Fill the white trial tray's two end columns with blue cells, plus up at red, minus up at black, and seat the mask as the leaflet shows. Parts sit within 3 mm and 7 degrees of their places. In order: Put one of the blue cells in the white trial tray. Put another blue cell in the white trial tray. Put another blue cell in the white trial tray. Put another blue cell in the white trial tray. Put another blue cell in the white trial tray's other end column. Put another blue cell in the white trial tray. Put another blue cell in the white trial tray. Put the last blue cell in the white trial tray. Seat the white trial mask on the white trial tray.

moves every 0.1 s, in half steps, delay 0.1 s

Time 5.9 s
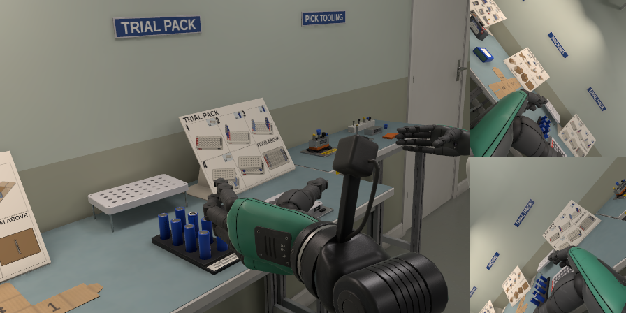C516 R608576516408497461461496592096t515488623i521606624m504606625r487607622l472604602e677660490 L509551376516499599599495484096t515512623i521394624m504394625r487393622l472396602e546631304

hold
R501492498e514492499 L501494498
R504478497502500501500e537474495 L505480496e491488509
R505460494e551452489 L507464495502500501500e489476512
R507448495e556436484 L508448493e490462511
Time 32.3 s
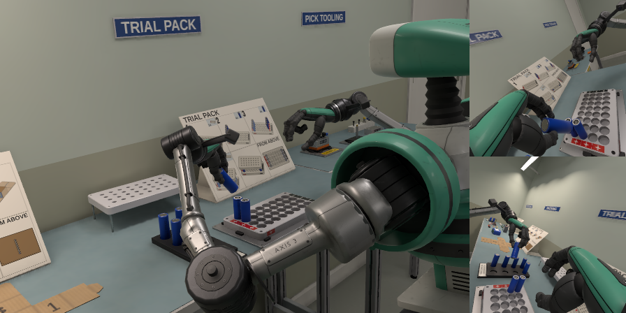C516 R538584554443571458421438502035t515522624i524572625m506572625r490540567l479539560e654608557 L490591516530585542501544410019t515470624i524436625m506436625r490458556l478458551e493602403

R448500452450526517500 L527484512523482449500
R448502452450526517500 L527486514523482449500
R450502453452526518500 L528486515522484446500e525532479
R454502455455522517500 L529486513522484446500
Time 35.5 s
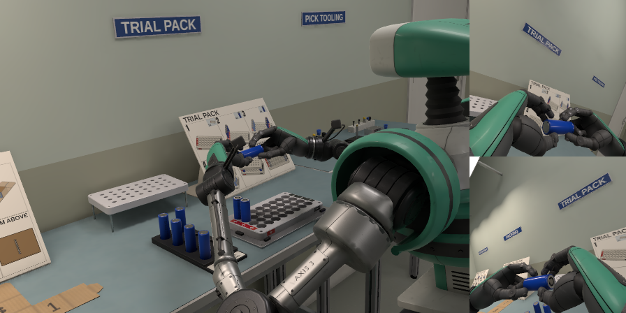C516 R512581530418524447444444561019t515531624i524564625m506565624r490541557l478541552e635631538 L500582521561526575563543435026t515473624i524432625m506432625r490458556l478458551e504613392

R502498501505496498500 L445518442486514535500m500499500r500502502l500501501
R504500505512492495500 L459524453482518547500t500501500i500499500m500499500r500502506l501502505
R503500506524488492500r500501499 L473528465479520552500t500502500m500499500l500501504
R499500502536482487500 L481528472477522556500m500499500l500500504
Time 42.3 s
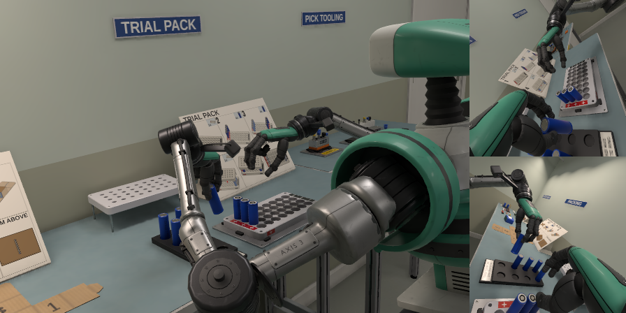C516 R514593531451581468418445486034t515522624i524572625m506571625r490541565l478540558e633602562 L484595499507596528478529407019t515469624i524435625m506436625r490459557l479460552e494597395

R520480517447526519500r500499501l500499501 L526480536523482449500
R518480516447526519500 L526482536523482449500
R518480514447524519500 L526484536524482447500e517534502
R518480514449524520500 L526484536524484447500
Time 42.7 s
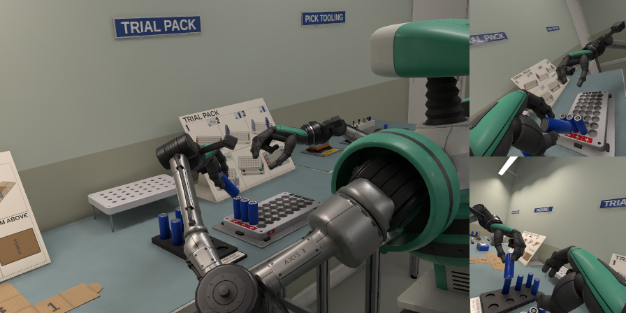C516 R517588534435558452426437523034t515522624i524572625m506571625r490540566l478539560e643610558 L490590507535582545504546412019t515469624i524436625m506436625r490458556l478459551e497604396

R519480512449524520500l501500500 L529484536523484449500
R517482511452524518500 L529484536523482449500
R514486507460518515500 L529486536523482449500
R509490505472514510500 L529486536523482449500
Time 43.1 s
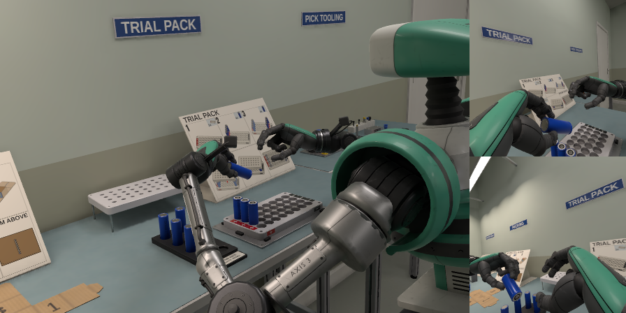C516 R520583537421533448440441554034t515522624i524572625m506571625r490540566l479539560e648620549 L497586515554557561532553422019t515470624i524436625m506436625r490458556l478459551e501612397

R504496502486508506500 L531488536522484450500
L530488534521484452500
L524490528516488461500
R500500500 L517492520511490474500
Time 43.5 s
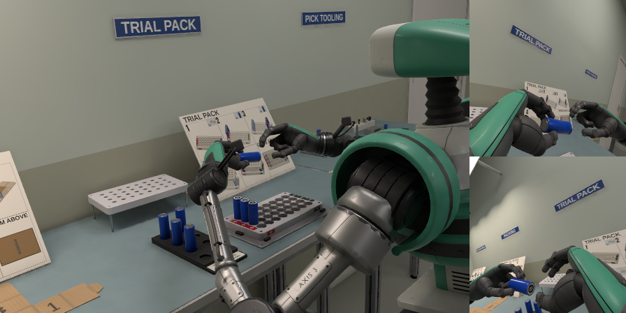C516 R520582537418528449443443560034t515522624i524572625m506571625r490540566l479539560e647625545 L503583522561529573557548433019t515470624i524436625m506436625r490458556l478459551e507620398

L509494509507494488500
L504498502503498495500
hold
L500500500
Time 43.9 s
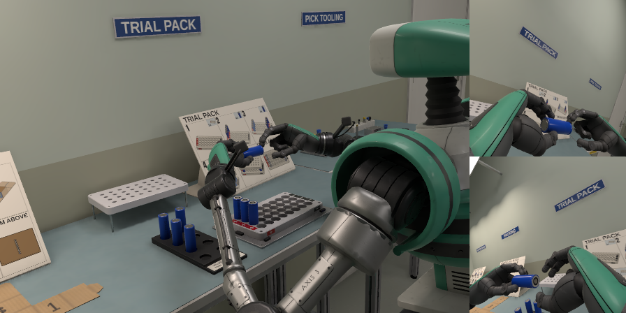C516 R520582537419528449443443560034t515522624i524572625m506571625r490540566l479539560e647625545 L504582524561523576561547436019t515470624i524436625m506436625r490458556l478459551e508621399

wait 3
R500500500
hold
hold
R489500490496500503500
R478500482494500503500
R470500475494500503500
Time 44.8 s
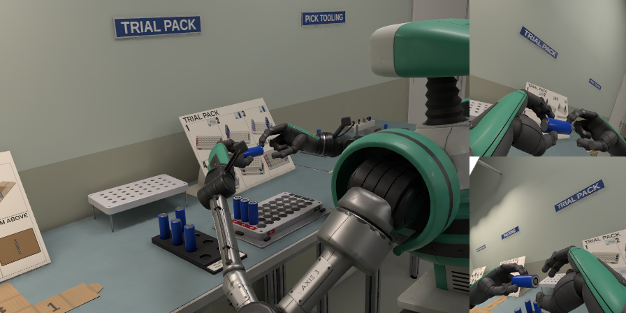C516 R519582536418526449444443560034t515522624i524572625m506571625r490540566l479539560e644627543 L504582524561524576561547436019t515470624i524436625m506436625r490458556l478459551e508621399

R470498475496500503500t500502500i500498500m501497500
R475498475t500507500i500492500m501492500
R479498480t500511500i500489500m500489500
R487498486i500493500m500495500
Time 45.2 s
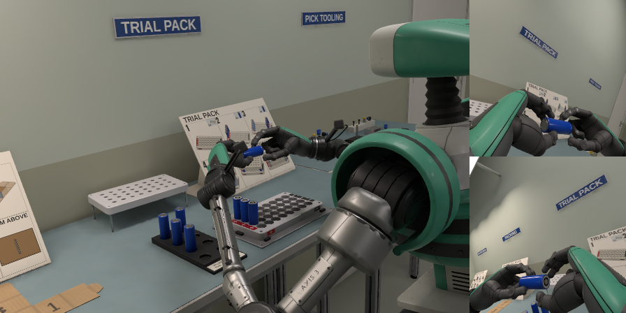C516 R514582531418524448445444562025t515526624i524567625m507566626r490540566l479539560e637630539 L504582524561524576561547436019t515470624i524436625m506436625r490458556l478459551e508621399

Rt500498500i499500500
Rt501505498i499498499m500496498r500500499l500500499
Rt502513496i498493498m500492497r500500497l500500497
Rt502519494i499491497m499490496l501500497
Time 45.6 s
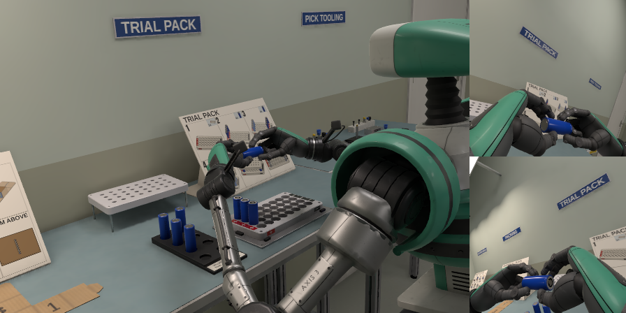C516 R512582530418524448445444562021t515529624i524565625m506564625r490540565l479539559e636631539 L504582523561524575561547436019t515470624i524436625m506436625r490458556l478459551e508621399

Ri499491497r500500497 Lt501491498i499505499m500504499
Ri499490497m499490496r500500497l501501497 L500500500497500496500t499500500i500501500m500501500
Rm500490496 L500500500496500495500t500501500i500499500m500499500
Rr500500497l500500498 L500498500496500495500t500501500i500498500m500498500
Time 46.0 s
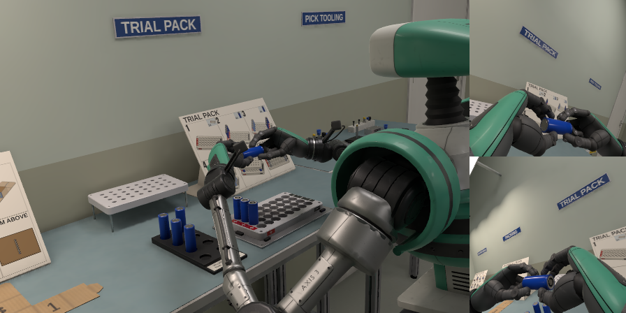C516 R512582530418524448445444562018t515530624i524564625m506563625r490540561l479540555e636631539 L503582523562524575561545435021t514471624i524435626m506435625r490458556l478459551e507620398

Rr500501497l500500498 L493498492496500498500t501501500i500497500m500497500
L479498480t501502500i500497500m500497500
L456502468497500505500t500503500i500497500m500497500
Rt502518494r500501498l500501499 L437508460493504517500t500502500m500499500
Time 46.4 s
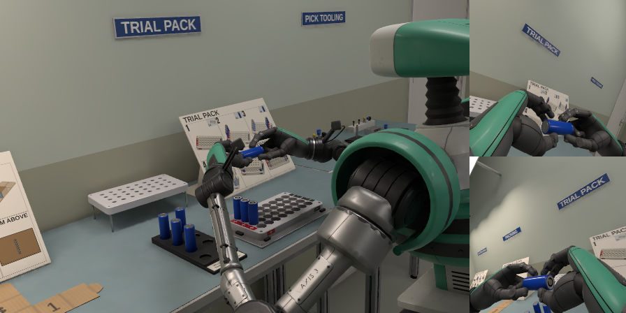C516 R512582530418524448445444562018t515530624i524563625m506563625r490541558l479540553e636631539 L501582521562524575562543435026t515473624i524432625m506432625r490458556l478459551e507619396

R502500501503498499500 L433512469489510530500t500502500i500498500m500499500r500502503l500500503
R506502505511494497500 L442518490484516543500m500499500r500502506l500501503
R507502504523488492500r500501499l500501499 L455524508481518549500l501502506
R504502497536480487500 L461526518479516552500
